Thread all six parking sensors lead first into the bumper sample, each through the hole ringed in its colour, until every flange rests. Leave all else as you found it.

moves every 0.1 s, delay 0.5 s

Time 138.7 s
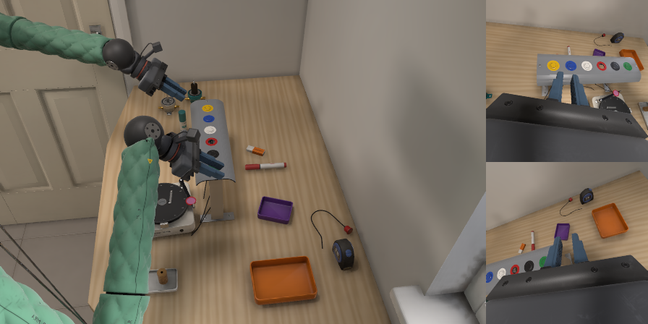C546 R494706443577563508504509400024e437724324 L458708525581558490488500401009e295674565

R554504497503514503504e516491531 L484493511
R554508498503515503500e516490534 L493496504500501500500
R552513499503516503503e515488536 L498498501
R548519502503516503500e513488540
R545524505503517503500e512487544 L499498498
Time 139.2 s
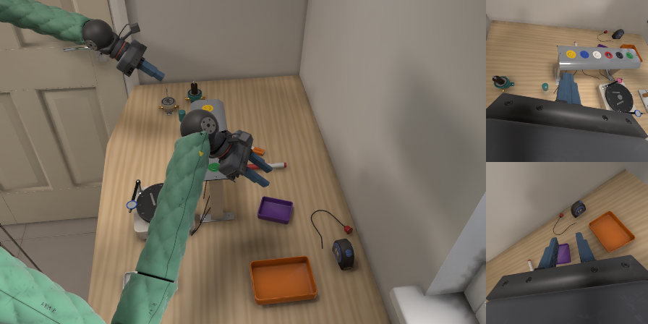C546 R522709441574567492478513403034e443722334 L441703540580558489486500401000e276650571

R539531507503518503500e510487546
R535535509504518503500e509485548
R529539511504518503500e508483549
R527543513504518503500e510478551
R525545513503516503500
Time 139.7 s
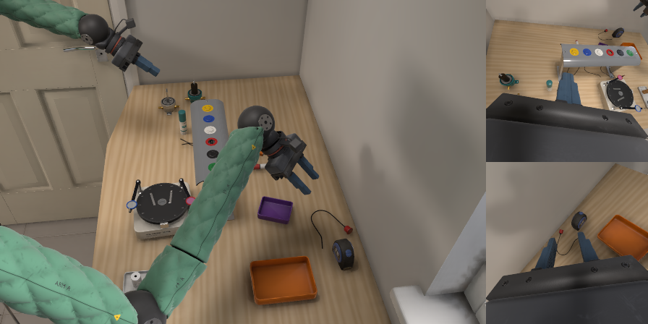C546 R550716441565572475451515414041e450717350 L439702543580559488485500401000e273644572

R523544511503513503500
R519542509502509502500
R515536506502505500500
R510527503
R505517501
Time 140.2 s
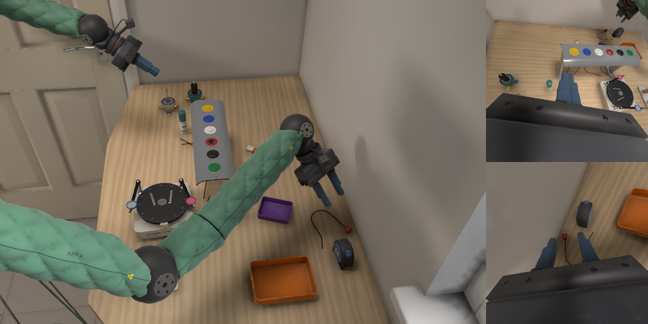C546 R567737447549577461425516436041e454710372 L438702542580559488485500401000e272644572

R502507500
hold
R499499499500500500500
hold
hold
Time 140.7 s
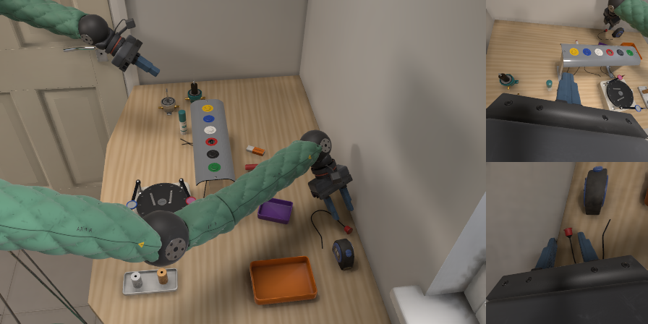C546 R576756451542580457417515447041e459700388 L438702542580559488485500401000e272644572

hold
R501501496500499500497
R502504493
R503509488500499500500
R505512485501498500500
R506514485
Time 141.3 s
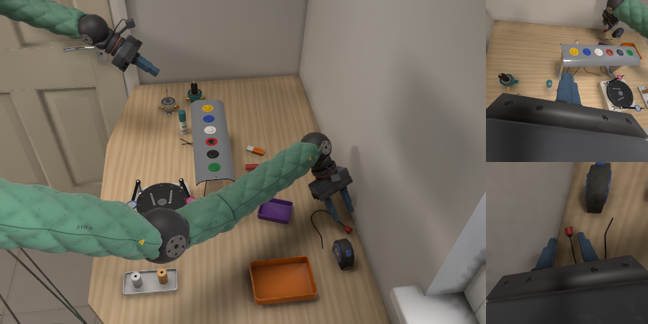C546 R576758451543580457417516446041e459699389 L438702542580559488485500401000e272644572

R505513489
R503510493
R502508495
R501503498
hold
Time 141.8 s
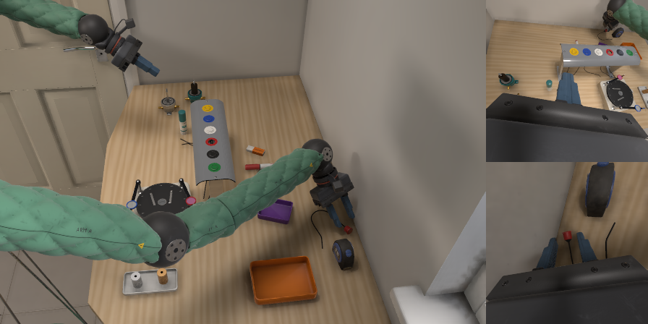C546 R578762447543580458418515445038e459700386 L438702542580559488485500401000e272644572

hold
R499498498500500500462
hold
hold
hold
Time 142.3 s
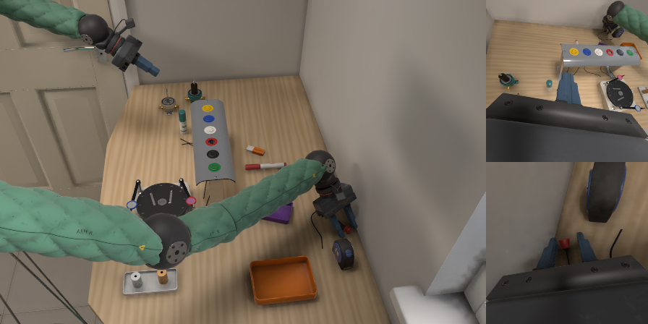C546 R580768444544580458418516444038e460700386 L438702542580559488485500401000e272644572

hold
hold
hold
hold
R497498499500501501500
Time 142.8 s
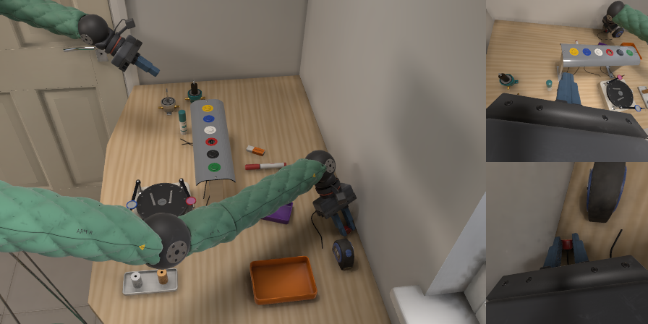C546 R580768444544580458418516444021e460700386 L438702542580559488485500401000e272644572

R494497499500503501500
R488497500500506500500
R484497501500509500500
R480497502500512500500
R479498503500514500500
R480500503500514500500
R485499502500511500500
R490499500500508500500
